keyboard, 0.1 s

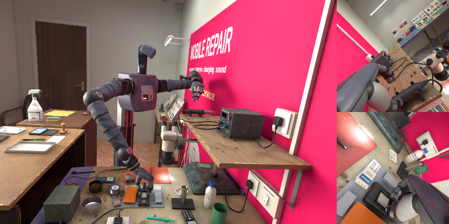R -65 596 825, 4 97 -26, 99 -1 11, 11, tips 15 28 124, 15 65 125, 7 43 74, -10 40 66, -22 39 59. L 192 160 1232, 4 94 -34, -9 34 94, 46, tips 15 -16 124, 24 -77 126, 6 -77 125, -10 -40 66, -21 -39 59. Base. Camera 630, 2 21 98, 100 -9 0

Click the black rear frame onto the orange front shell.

R> f3 z5 thumb 0 -1 0 L> x1
